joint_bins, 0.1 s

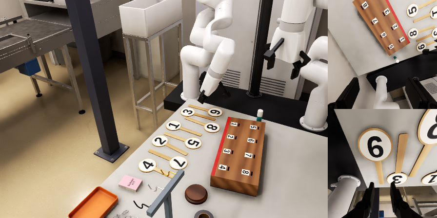R joints -12 -38 56 148 15 71 -57, 276 -164 902, -3 -36 -93, 99 -12 2, 34. L joints 31 -21 -4 106 -1 94 2, 383 170 1158, 1 -2 -100, -43 -90 1, 89. Camera 1354 257 1628, -71 -43 -56, -48 87 -6

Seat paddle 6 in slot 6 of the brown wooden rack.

126 133 134 125 125 127 130 96 128 128 128 128 128 128 128 255
